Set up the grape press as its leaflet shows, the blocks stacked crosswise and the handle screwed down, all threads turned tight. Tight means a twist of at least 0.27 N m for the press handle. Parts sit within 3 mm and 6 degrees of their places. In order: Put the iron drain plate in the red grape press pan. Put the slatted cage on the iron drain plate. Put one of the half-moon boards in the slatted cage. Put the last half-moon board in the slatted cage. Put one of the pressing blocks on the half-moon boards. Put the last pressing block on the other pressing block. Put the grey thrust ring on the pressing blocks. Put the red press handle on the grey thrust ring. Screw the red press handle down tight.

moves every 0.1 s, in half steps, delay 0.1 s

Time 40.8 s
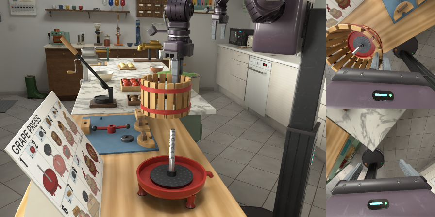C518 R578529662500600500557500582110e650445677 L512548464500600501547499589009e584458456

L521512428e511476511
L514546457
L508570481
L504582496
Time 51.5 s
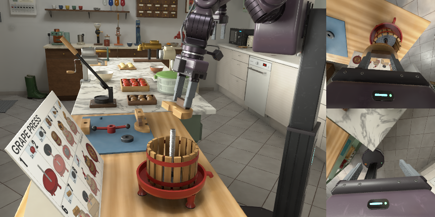C518 R577530663500600500557500582110e650445677 L515560442480598493529500404055e595456457

L515558473500520502500e489526487
L505566490e483534484
L502556498e481526488
L504538502e485516493
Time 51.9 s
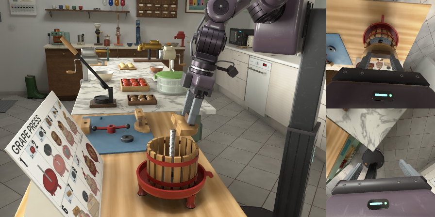C518 R577530662500600500557500582110e650445677 L517572436478598497515500401055e592461454

L506518503e490512495
L506506501e496506498
Le496506498
hold
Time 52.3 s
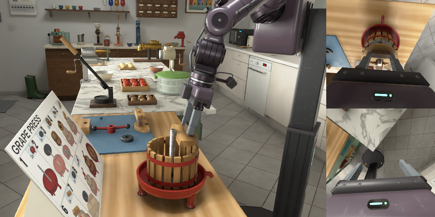C518 R577530663500600500557500582110e650445677 L517576436478597496515500401055e591463454

hold
L496510502500502500500
L492522501
L494524501
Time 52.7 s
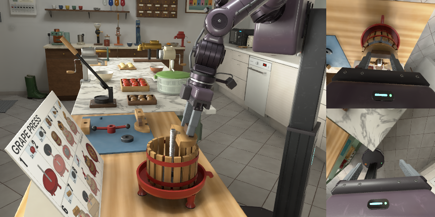C518 R577530663500600500557500582110e650445677 L516578436478598497514500401055e589464453

L500522500
L504522500500500496500
L502522500501500490500
L500526500502500480500
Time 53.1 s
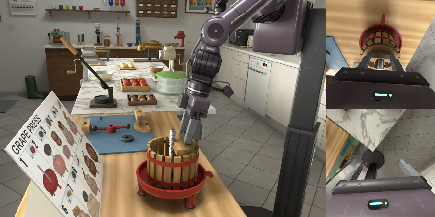C518 R577530663500600500557500582110e650445677 L515584436480598497514500401055e584467452

L500534500503500472500
L502544502502500480500
L504550500
L508544499
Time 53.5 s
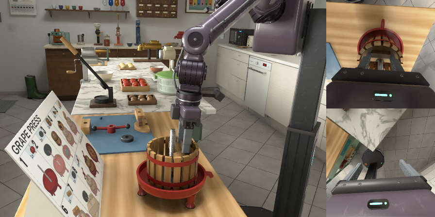C518 R577530663500600500557500582110e650445677 L515593436496600499514499401055e571472453

L508534501
L504526500
L502524500e490520499
L500522500
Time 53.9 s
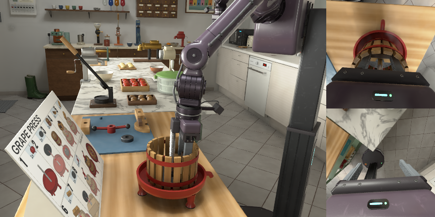C518 R578530663500600500557500582110e650445677 L516600436495600499514499401055e569475453

L500520502
L500512500
hold
hold
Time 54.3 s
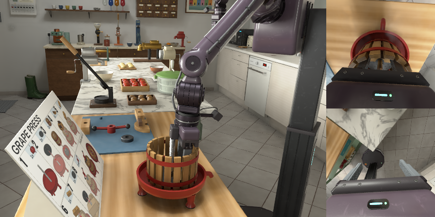C518 R577530663500600500557500582110e650445677 L515604436495600499514500401055e567478453

hold
L502502500500500500510
L502502500500500500504
hold
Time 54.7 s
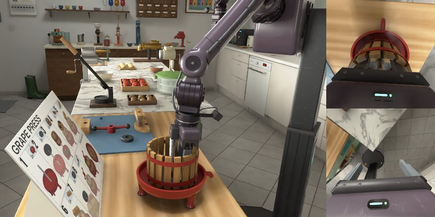C518 R577530663500600500557500582110e650445677 L515604436495600500514500401055e566478453

hold
hold
hold
L504496502
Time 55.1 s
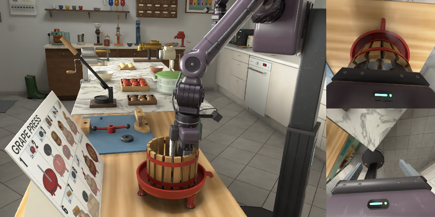C518 R577530662500600500557500582110e650445677 L515605436495600499514500401059e566478453

hold
hold
hold
L502472500
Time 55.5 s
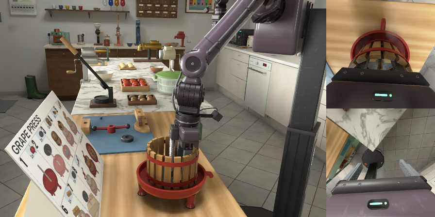C518 R577530663500600500557500582110e650445677 L515605436495600499514500401059e567478453

L502444500
L506432501
L506428503
L504418500
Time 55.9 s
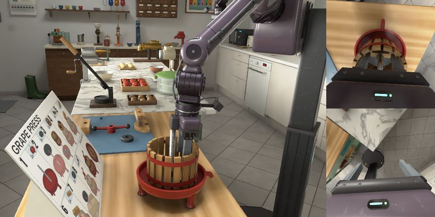C518 R577530663500600500557500582110e650445677 L515593436495600499514500401059e573471453

L502408500e536466503
L502394500e540462506
L502388500e535458511
L502406500e523464512
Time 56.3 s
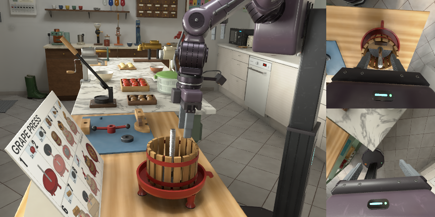C518 R577530663500600500557500582110e650445677 L515572436495600499514499401059e582462454

L502432502
L502464500
L502488500
hold
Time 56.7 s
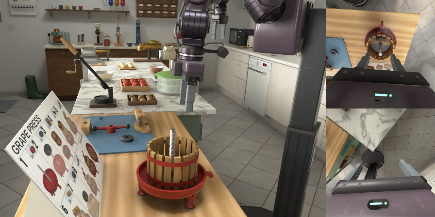C518 R577530663500600500557500582110e650445677 L515560436495600499514500401059e584458456

hold
B500500499
B503501490
B508502473
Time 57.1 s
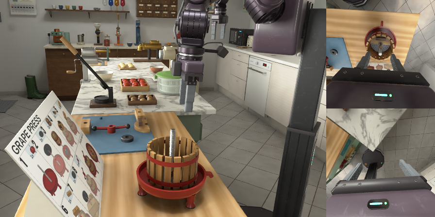C518 R578530663500600500557500582110e651445677 L515560436495600499514500401059e583458457

B514502455
B517503444
B518503441
B517503445
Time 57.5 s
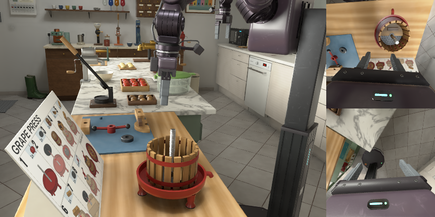C518 R587530672500600500568500573110e662445676 L493560457495600500500500400059e561458469

B514502455
B509501471
hold
hold
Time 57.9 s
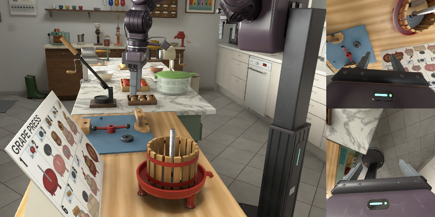C518 R596530681500600500576500565110e670445675 L477560478495600500488499401059e549458478

hold
hold
hold
hold
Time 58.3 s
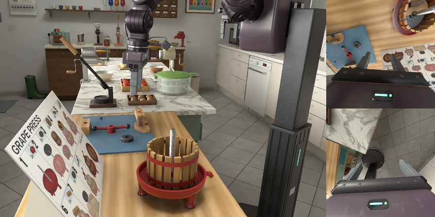C518 R596529679500600500576500565110e669445675 L478560476495600501488500401059e549458478

hold
hold
hold
hold
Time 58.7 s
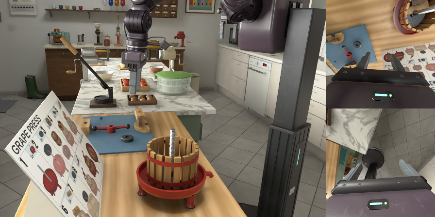C518 R596530680500600500576500565110e669445675 L477560477495600500488500401059e549458478

hold
hold
hold
hold
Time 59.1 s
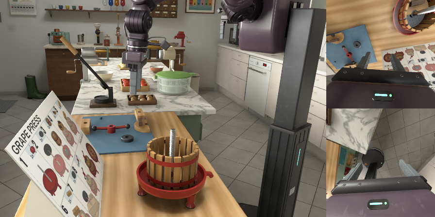C518 R596530680500600500576500565110e669445675 L477560477495600500488500401059e549458478

hold
hold
hold
hold
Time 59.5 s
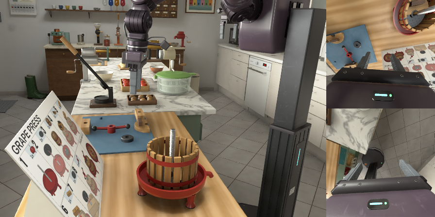C518 R596530680500600500576500565110e669445675 L477560477495600500488500401059e549458478

hold
hold
L503476512500490500500
L503460528500478500503
L505474553500458500500
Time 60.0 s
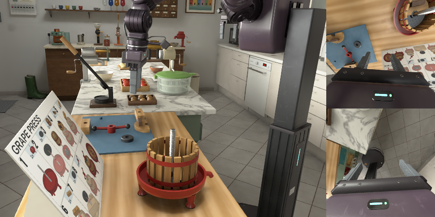C518 R595530680500600500576500565110e669445675 L477557478495600500494500400059e551457478

L503500573500438500506
L501520576500426500500
L501530570500422500503
L502532564500422500500
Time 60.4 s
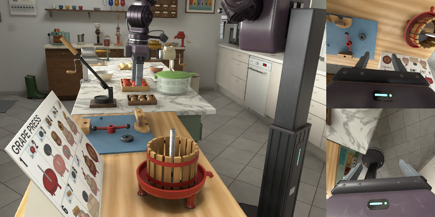C518 R596530680500600500576500565110e669445675 L477558494496600498540499408068e546462477

L504530559500422500500
L505528557500422502500e461520510
L505528555500422500505
L505528555500420500500
